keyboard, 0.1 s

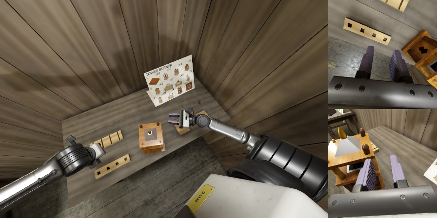R 40 588 238, -98 14 11, 10 -9 99, 30. L -308 553 44, -13 98 16, 77 0 64, 32. Base. Head -40 63. Camera 1645, 0 89 46, 100 0 0

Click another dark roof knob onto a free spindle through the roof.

R> d9 f6 w8 i2 q2 l3 z5
